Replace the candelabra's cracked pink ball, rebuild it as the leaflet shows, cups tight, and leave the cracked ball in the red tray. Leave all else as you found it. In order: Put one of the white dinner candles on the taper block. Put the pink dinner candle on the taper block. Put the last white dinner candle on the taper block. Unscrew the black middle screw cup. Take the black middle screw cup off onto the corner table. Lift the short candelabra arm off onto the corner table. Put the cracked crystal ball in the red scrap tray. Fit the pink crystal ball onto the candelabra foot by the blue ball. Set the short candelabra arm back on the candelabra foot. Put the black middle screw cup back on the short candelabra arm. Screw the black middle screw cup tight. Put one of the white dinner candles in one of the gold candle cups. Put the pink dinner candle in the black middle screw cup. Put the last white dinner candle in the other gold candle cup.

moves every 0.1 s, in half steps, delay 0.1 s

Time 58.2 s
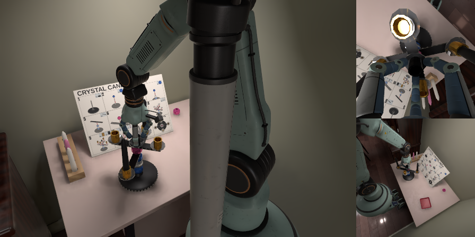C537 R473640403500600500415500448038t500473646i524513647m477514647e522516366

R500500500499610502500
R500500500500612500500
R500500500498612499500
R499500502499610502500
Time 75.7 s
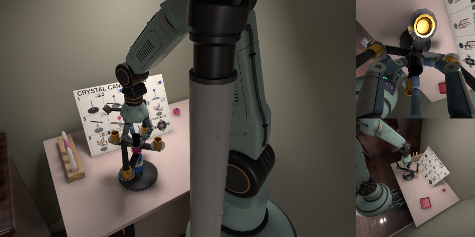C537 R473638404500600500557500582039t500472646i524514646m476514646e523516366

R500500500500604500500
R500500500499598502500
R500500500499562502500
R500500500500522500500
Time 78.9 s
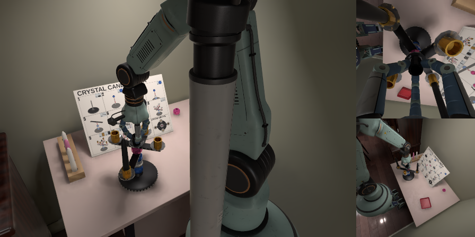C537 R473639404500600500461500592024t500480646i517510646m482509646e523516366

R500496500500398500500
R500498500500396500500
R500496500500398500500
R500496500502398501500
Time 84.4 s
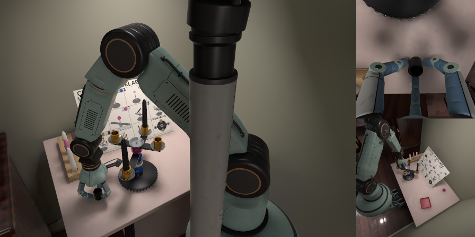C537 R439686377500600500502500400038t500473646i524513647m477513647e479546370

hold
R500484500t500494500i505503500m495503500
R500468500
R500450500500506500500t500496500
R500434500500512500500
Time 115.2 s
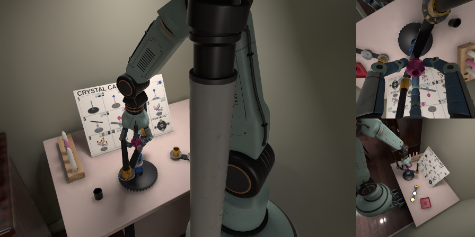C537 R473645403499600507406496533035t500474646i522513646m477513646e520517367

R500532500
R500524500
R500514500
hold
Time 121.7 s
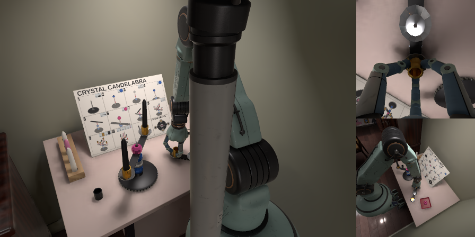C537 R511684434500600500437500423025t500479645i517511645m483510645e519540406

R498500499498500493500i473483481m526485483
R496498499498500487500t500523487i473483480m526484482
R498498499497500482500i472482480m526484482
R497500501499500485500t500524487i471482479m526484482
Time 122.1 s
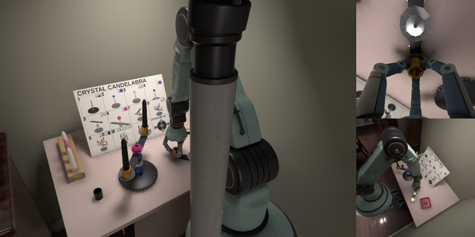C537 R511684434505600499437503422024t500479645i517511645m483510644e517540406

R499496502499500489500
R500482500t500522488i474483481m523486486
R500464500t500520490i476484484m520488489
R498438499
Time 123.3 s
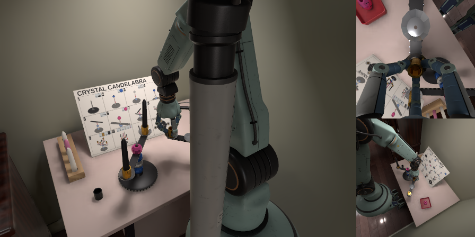C537 R503647424513599499437507422023t500479645i518510646m485510643e524519377

R431450440
R422452448i467478472m527482481
R417452458
R411450471
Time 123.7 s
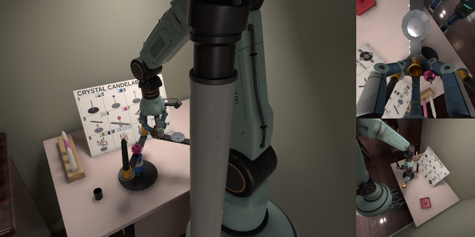C537 R488636411514599499438508422023t500479646i518510646m485510643e525515366

R407450483
R404458492
R404470497m526483482
R414502500
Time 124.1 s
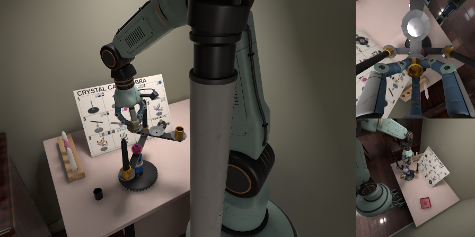C537 R468625407514599498438508422023t500479646i518510646m485509643e520517366

R429532500
R456544500499498502500
R483538501
R500522500
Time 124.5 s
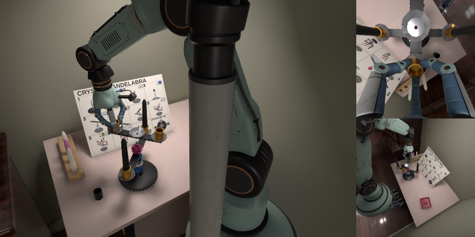C537 R453629406514599498438507422023t500479646i518510646m485510643e509522371

hold
hold
Rm526482483
R500500500499500497500
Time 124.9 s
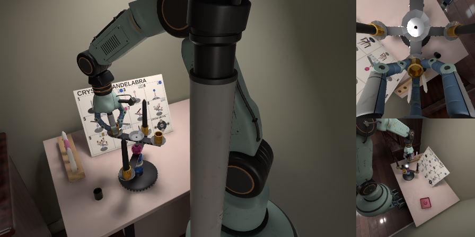C537 R453632406513599498438507422023t500479646i518510646m485510643e508523371

R498506499499500496500
R496512499502498494500
R496514499502496494500
R498514499500496494500
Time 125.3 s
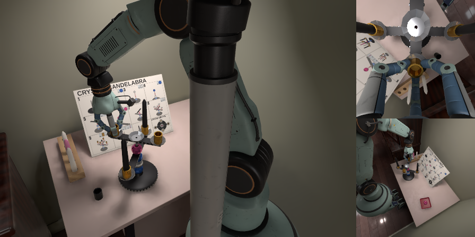C537 R453634406515599498439508421024t500479646i518510645m484509643e507524372

Rt501530481i467477471m526483483
hold
hold
hold
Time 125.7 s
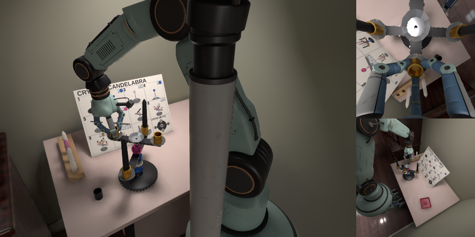C537 R452636406517598499440509420024t500479645i518510645m484509643e505525372

hold
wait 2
R500498500499500502500
R500500500501500503500t501530481m525484484
R500504500501500503500
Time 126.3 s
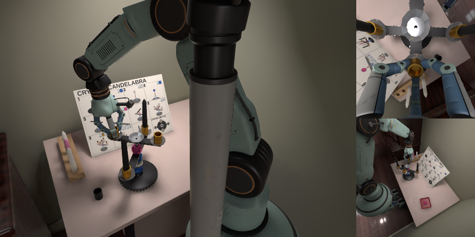C537 R452636406516599499440509420024t500479645i518510645m484509643e505525372

R501510498
R501514498
R500514500
hold
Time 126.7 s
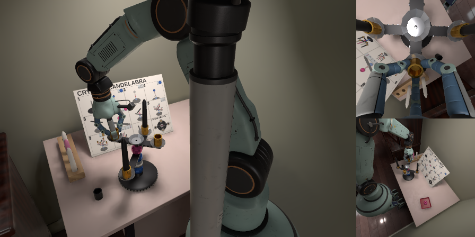C537 R452638406515599499440508420024t500479645i518510645m484509643e505525372

R500500500
hold
Rt501530480i467476470m524484485
R500500500
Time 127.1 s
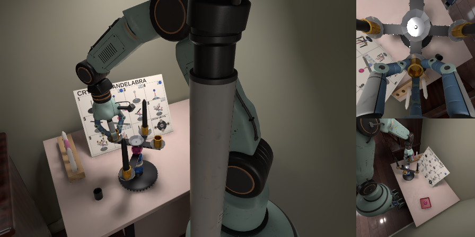C537 R452639406515599499440508420024t500479645i518510645m484509643e504525373

R500506500
R500512500
R500512500499500502500
R503506499500500506500
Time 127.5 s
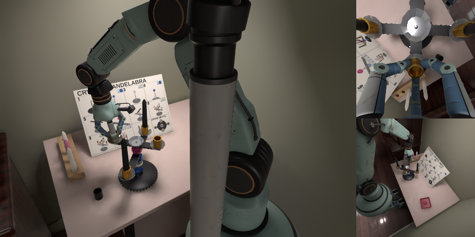C537 R452641406515599499440508420024t500480645i518510645m484510644e504526373

R504500499499500508500t501529482
R503498499501500509500
R500500500
R500500500499500502500
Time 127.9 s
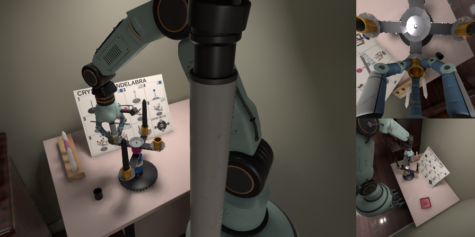C537 R453641406508600500440505420024t500480645i518510645m483510644e506525373

hold
Rt501529482i466478470
Rt501523487i472482479m520487488
Rt500508497i490493495m507495497
Rt500499500i501500500m499500500
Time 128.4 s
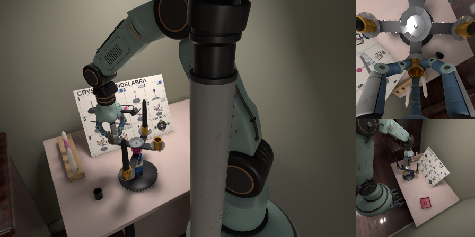C537 R453641406508600500440504420024t500480645i518510645m483510644e506524373

Rt500497500i503501500m498501500
Rt500496499i504502500m496502500
Rt500494500i506503500m494504501
Rt500494501i505503501m494504502
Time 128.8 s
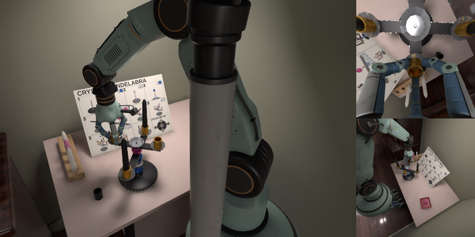C537 R453641406508600499440504420031t500476645i521511646m481511645e506524373

Rt500497501
Rt500499501
Ri501501500
Rm499500500
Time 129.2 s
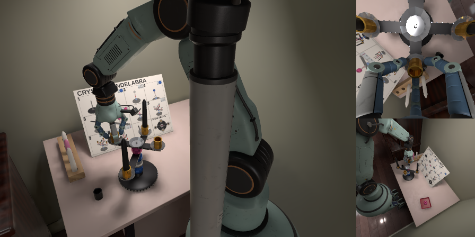C537 R453641406508600499440504420042t500471646i526514647m475515646e506524373

Rt500499500i500501500
hold
R500498500i501501500m499501500
R500486500t500499500m499501500
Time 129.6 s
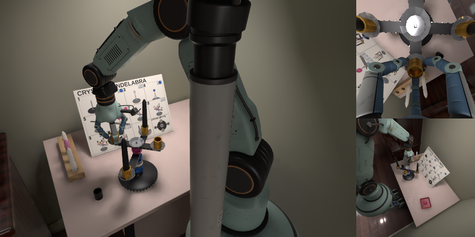C537 R453641406508600499440504420044t500470646i526515647m474515647e506524373

R499470497
R498456493499496502500
R494450486499490502500
R481462456499482502500
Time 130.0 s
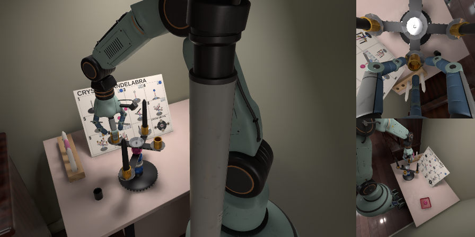C537 R452634405507600499442504419046t500469646i527516647m474515647e509522371

R466482428499474502500
R459506413497472501500
R459526413497474503500
R465554426499474504500
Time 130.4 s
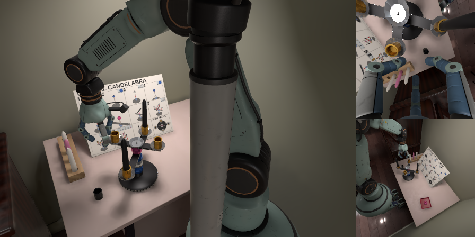C537 R445632390506600500458503409046t500469646i527516647m474515647e510520365

R473576439499470504500
R482590458499470504500
R489598475499474504500
R495602490499476504500
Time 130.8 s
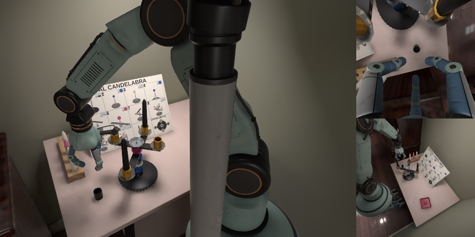C537 R440649378504600501478501403046t500469646i527516647m474516647e500525364

R499602497499476504500
R500598500499478504500
R500588500499480504500
R502570501499484504500
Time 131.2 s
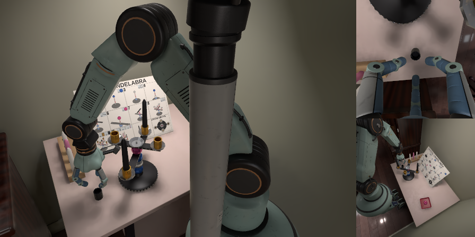C537 R439671377502600500495500400046t500469646i527516647m474516647e488535367

R502546501501490503500
R500520500
R500506500500498500500
hold
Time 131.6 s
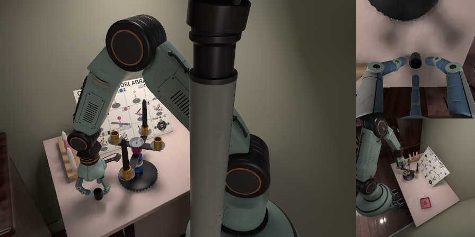C537 R439679377500600500502500400046t500469646i527516647m474516647e482541369

hold
R500512500
R498528499
R498532499
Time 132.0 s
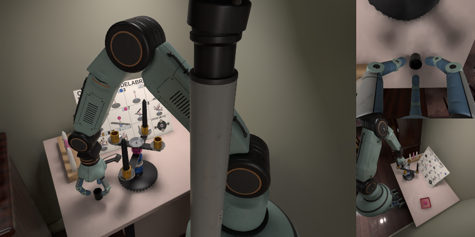C537 R439681377500600500502500400046t500469646i527516647m474516647e482542369

R500528500
R500516500
hold
R500500500
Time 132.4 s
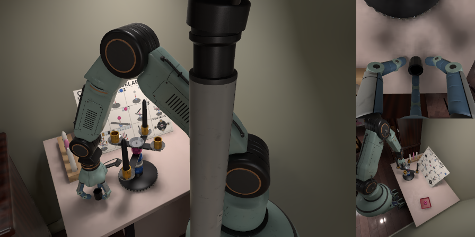C537 R439686377500600500502500400046t500469646i527516647m474516647e478546370

hold
Rt500506500i495497500m505497500
Rt500503500i498499500m502499500
Rt500506498i491495497m509495497
Rt500505500i495497500m504497500
Rt500504501
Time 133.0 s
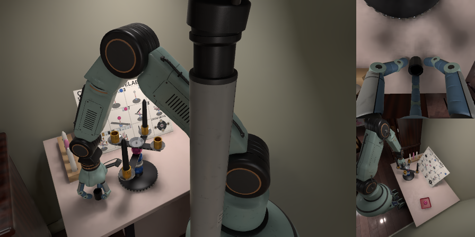C537 R439686377500600500502500400037t500474646i523513646m477513646e478546370

Ri498499501m502499501
Rt500501500i499499500m501500500
Rt500506498i492496497m507496497
Rt500508497i491495496m509495496
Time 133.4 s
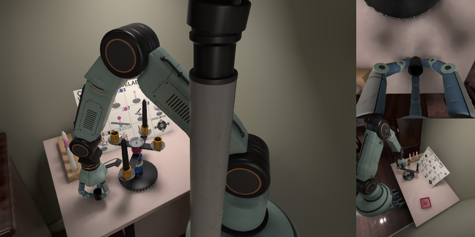C537 R439686377500600500502500400028t500477647i519511647m481511646e479546370

Rt500508497i490494496m509495496
Rt500508496i489493494m511494495
Rt500510495i487492493m512493494
hold
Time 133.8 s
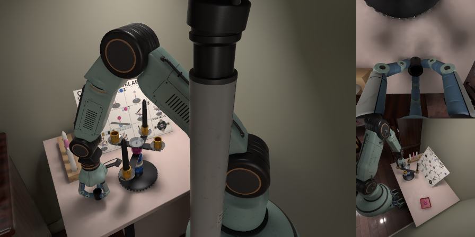C537 R439686377500600500502500400025t500479646i518510646m483510646e478546370

hold
R500484500t500509496
R500462500
R500436500500498500500
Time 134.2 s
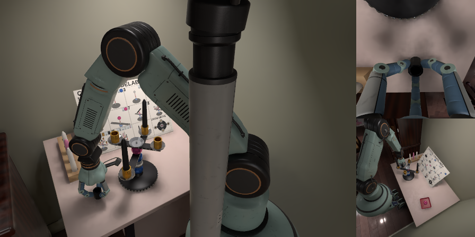C537 R439683377500600500502500400025t500479646i518510646m482510646e479545370

R500414500500496500500
R501400498500496500500t500510496i487492493m513493493
R501394498500496500500t500512495i485491492m515492492
R500394500500494500500t500513494i483489491m517491491
